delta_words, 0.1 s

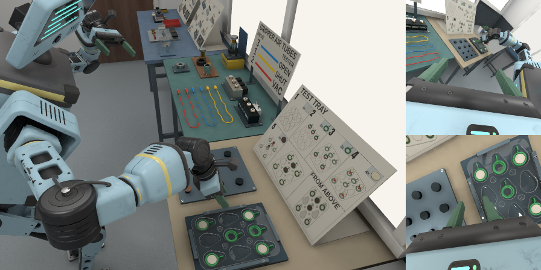R 62 673 541, 42 91 3, 7 -1 -100, 43. L -313 438 1038, 65 35 -68, -59 -35 -73, 110. Base. Camera 735, 0 63 78, 100 0 0

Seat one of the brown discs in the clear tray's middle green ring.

R left 30 down 5 away 40 ccw 3 tipleft 1 L right 0 B500500500
